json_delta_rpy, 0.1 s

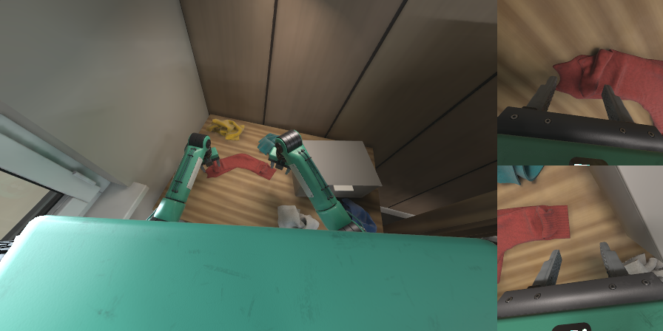R 521 -119 935, 8 -2 -100, -40 -92 -1, 60. L 568 224 844, 2 -4 -100, 44 -89 5, 71. Base. Head 3 58. Camera 124 4 1591, 53 3 -85, 5 -100 0

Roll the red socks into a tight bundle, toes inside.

{"right": {"position": {"x": -15.5, "y": -12.1, "z": 4.8}, "rotation": {"roll": -0.2, "pitch": -1.4, "yaw": 1.8}}, "left": {"position": {"x": -0.8, "y": 0.1, "z": -2.9}}}
